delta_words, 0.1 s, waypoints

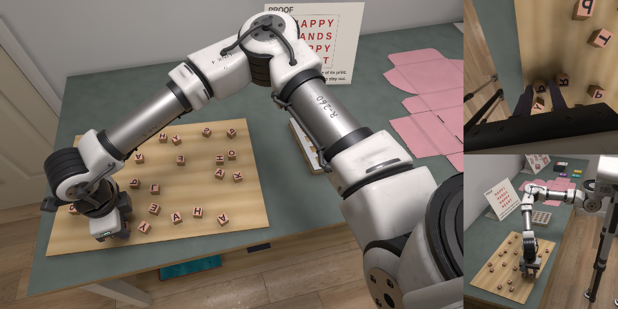R -244 576 203, 0 100 -1, -33 1 94, 31. Base. Camera 612, 0 83 56, 100 0 0

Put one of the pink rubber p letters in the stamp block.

R right 0 tipaway 0 close 31 B499500500
